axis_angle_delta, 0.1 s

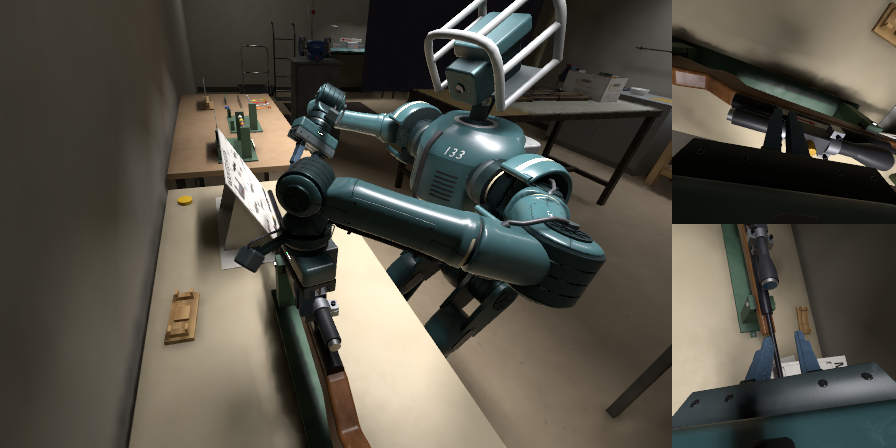R 448 -64 297, 51 51 -69, 81 -2 59, 30. L 524 275 234, 0 0 -100, 11 -99 0, 7. Base. Camera 622 625 629, -31 -77 -55, -94 33 7

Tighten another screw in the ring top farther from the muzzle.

right position: 0.0 0.0 0.0
left position: -0.1 -0.3 0.0; rotation: 0.00 0.00 -1.00 23.4; gripper: 0.0
base: 0.0 0.0 0.0
